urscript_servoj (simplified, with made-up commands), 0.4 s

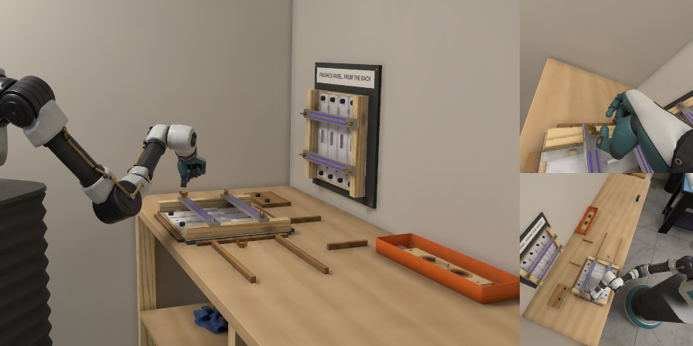R joints 26 26 99 34 -73 -3, 585 -330 92, 20 10 -97, 96 16 22, 9, tips 18 30 106, 18 64 108, 6 44 74, -10 40 66, -22 39 59. Torso joints 356. Base. Camera -1306 -1205 509, 93 31 -18, 32 -95 1
servoj([0.4505, 0.4471, 1.7351, 0.5991, -1.2752, -0.0474])
rq_move(232)
set_thumb([0.018, 0.030, 0.106])
set_index([0.018, 0.064, 0.108])
set_middle([0.006, 0.044, 0.074])
set_ring([-0.010, 0.040, 0.066])
set_little([-0.022, 0.039, 0.059])
set_torso([0.356])
set_base([0.000, 0.000, 0.0000])

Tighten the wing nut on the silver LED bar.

servoj([0.3896, 0.4961, 1.7588, 0.6736, -1.1150, -0.0261])
set_middle([0.006, 0.044, 0.073])
set_little([-0.021, 0.040, 0.059])
set_base([0.000, 0.000, 0.0003])
